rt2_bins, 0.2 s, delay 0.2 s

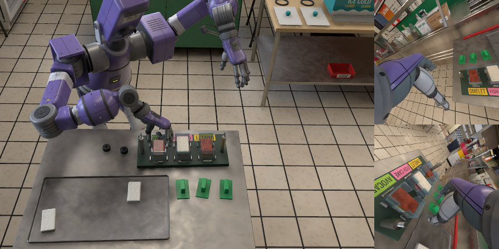R 529 -17 950, 33 -16 -93, 43 90 0, 35, tips 15 12 125, 15 81 126, 6 44 75, -10 41 65. L 500 294 1132, 0 0 -100, -100 0 0, 96, tips 15 12 123, 21 -106 124, 4 -106 125, -13 -107 122. Base. Camera 1419 -445 2019, -61 37 -70, 50 87 3

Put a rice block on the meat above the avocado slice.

0 131 91 124 129 129 131 160 128 128 128 128 128 128 128 128 128 128 128 128 128 128 128 128 128 128 0 128 128 128 128 128 128 128 128 128 128 128 128 128 128 128
